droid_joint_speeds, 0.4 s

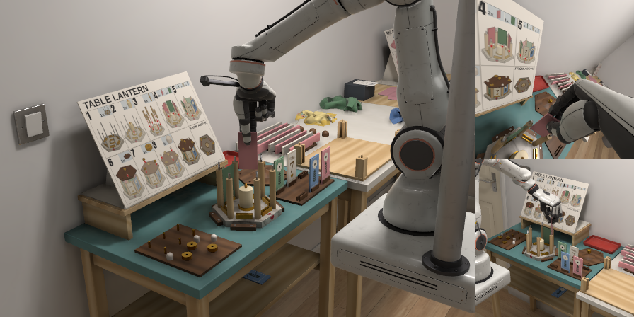R joints -10 3 120 -68 61 83, 578 -48 213, 4 -7 -100, 52 -85 8, 0, tips 21 54 176, 33 75 178, 8 75 178, -13 58 85, -28 56 78. Torso joints 530. Base. Camera -338 1160 720, 58 -73 -35, -79 -61 -3

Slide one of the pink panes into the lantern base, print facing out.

[0.00, 0.25, 0.14, -0.20, -0.27, 0.51, 1.00, 0.000, 0.000, 0.000, 0.000, 0.000, 0.000, 0.000, 0.000, 0.000, 0.000, 0.000, 0.000, 0.000, 0.000, 0.000, 0.000, 0.000, 0.000, 0.000]
